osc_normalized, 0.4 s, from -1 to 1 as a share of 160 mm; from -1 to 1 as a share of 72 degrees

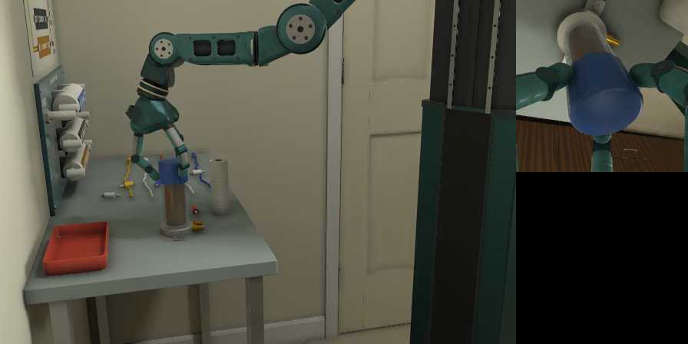R 445 -347 140, -23 11 -97, -87 42 26, 55, tips 0 -36 152, 30 17 151, -31 18 152. Base. Camera 977 670 440, -57 -77 -27, -80 60 -2

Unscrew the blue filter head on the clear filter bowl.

[-0.005, 0.004, 0.000, -0.001, 0.002, 0.562, 0.47, 0.000, 0.030, -0.013, -0.037, -0.022, -0.021, 0.044, -0.022, -0.024, 0.000, 0.000, 0.000]
